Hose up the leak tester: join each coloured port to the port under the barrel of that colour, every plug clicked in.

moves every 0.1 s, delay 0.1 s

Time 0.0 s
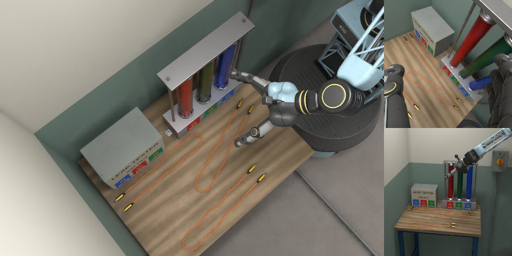C574 R534758341427567514503482598152t500408676i530590678m500590678r470590678e644654411

hold
Ri500503499r500503499
Ri500513494r500513494
Ri500520490r500520490
Ri500528482r500528482
Ri500522485r500522485
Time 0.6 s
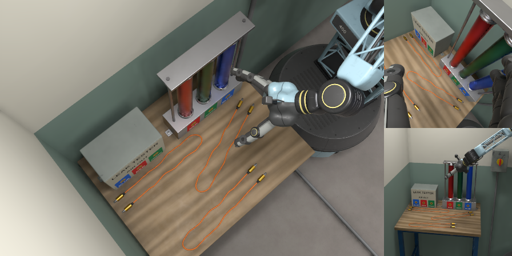C574 R534758341427567514503482598152t500408676i530609669m500590678r470609669e644654411

Ri500515489r500515489
Ri500508494r500508494
hold
hold
R500504502499502500500t500504500m500497500
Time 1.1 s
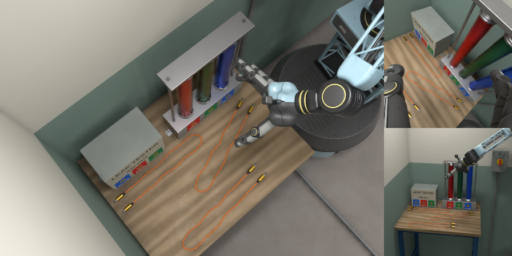C574 R534758341427567514503483598152t500407676i530624658m500590678r470624658e644654411

R499510504499505499500t500507500m500493500
R499517506498509498500t500510500m500490500
R499523508498512498500t500511500m500489500
R499527511498514498500t500510499m500489499
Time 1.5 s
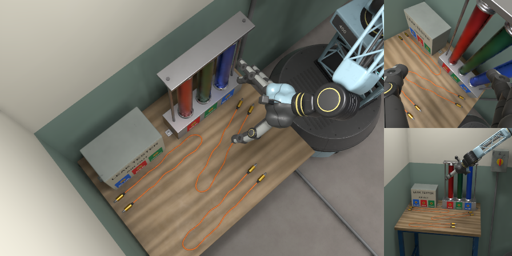C574 R534766344431569523517485597136t500419676i530624658m500578679r470624658e640656407

R500530513497516497500t500508499m500489499
R501532515497517498500t500507499m500490499
R503533515498517498500t500506500m500490500
R504532515499517498500t500507500m500489500
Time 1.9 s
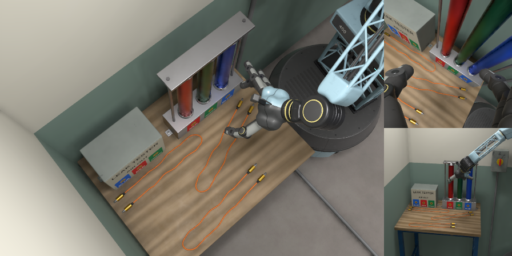C574 R535780350441572536541488591115t500427676i530624658m500565678r470624658e633660399

R504530515499517499500t500507500m500488500
R505530515500517499500t500508500m500488500
R506530515500518500500t500509500m500488500
R507530515500518500500t500509500m500488498
